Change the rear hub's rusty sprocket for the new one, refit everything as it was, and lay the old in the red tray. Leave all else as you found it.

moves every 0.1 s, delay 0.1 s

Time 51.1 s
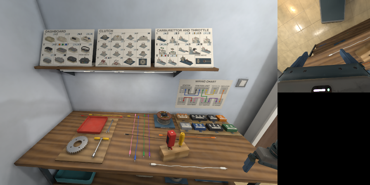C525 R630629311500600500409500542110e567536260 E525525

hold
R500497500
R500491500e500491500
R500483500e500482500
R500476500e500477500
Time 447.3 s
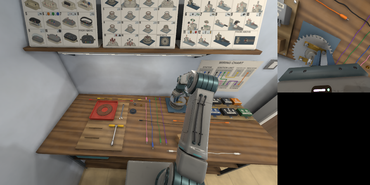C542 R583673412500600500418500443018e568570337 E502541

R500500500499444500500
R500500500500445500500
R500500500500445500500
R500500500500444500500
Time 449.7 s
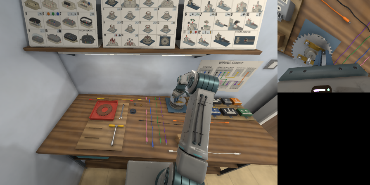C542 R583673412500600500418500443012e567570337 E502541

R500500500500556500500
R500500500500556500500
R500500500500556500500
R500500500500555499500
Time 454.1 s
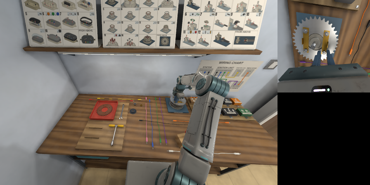C542 R583673412500600500517500401018e578573334 E502541

R500500500500462500500
R500500500500470500500
R500500499500478500482
hold
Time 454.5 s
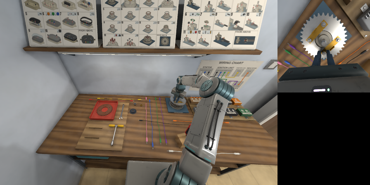C542 R583673412500600500573500432018e582575333 E502541

R499500500500502500500
R499500500500515500500
R500500500500527500500
R500500500500541500500
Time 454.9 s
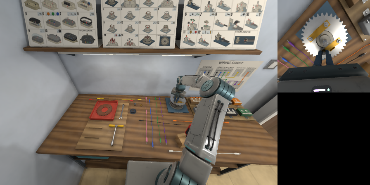C542 R583673412500600500576500435012e582575333 E502541

R500500500500551500500
R500500500500555500500
R500500500500555500500
R499500500500556500500
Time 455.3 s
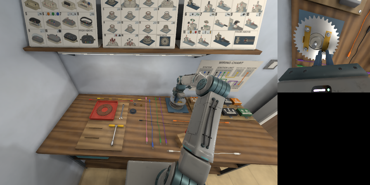C542 R583673412500600500517500401012e577572334 E502541

R499500500500556500500
R500500500500556500500
R500500501500555499500
R500500501500555499500
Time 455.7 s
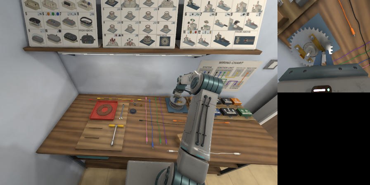C542 R583673412499600500439500421012e570571336 E502541

R500500501500556500500
R500500501501556500500
R500500501501556499500
R500500501500556499500
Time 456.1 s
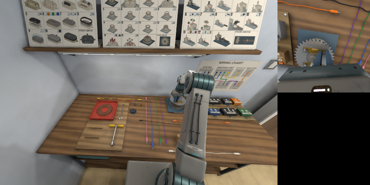C542 R583673412500600500402499481012e563570338 E502541

R500500501500556500500
R500500501500555500500
R500500501500555500500
R500500501500556499500
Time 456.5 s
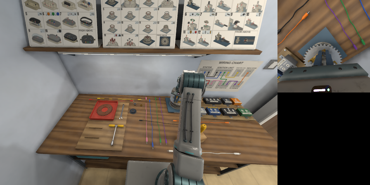C542 R583673412499600500426500567012e556571340 E502541

R500500501500556499500
R500500501501556499500
R500500501501556499500
R500500500500556500500
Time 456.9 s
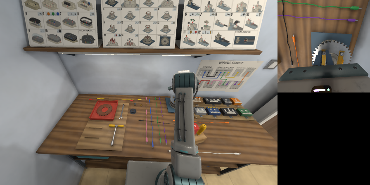C542 R583673412500600500500500600012e550572343 E502541

R500500500500555500500
R500500500500555499500
R500500500500552499500
R500500500500533500500
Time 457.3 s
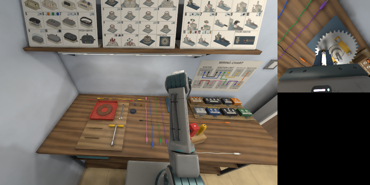C542 R583673412500600500573500568012e543574345 E502541

R500500500500512500500
hold
hold
R500500500500498500510
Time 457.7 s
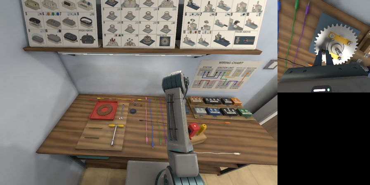C542 R583673412500600500590500544012e541575345 E502541

R500500500500494500506
R501500500500484500500
R501500500500473500500
R500500500500460500500
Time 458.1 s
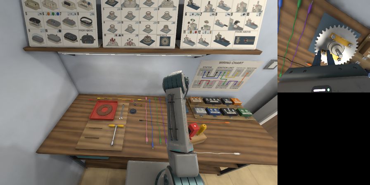C542 R583673412500600500584500554018e542575345 E502541

R500500500500449500500
R500500500500445500500
R501500500500444500500
R500500499500444500500
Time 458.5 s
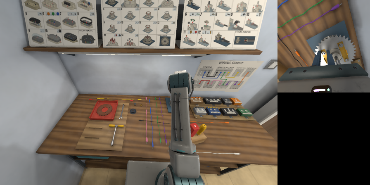C542 R583674412500600500531500595018e547573343 E502541

R500500499500444501500
R500499500500444501500
R500500500500444500500
R499500500500444500500
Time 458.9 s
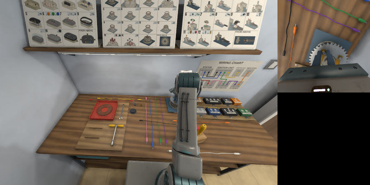C542 R583673412500600500450499587018e554571341 E502541

R500500500499445500500
R501500500499445500500
R500500500500444500500
R499500500500444500500
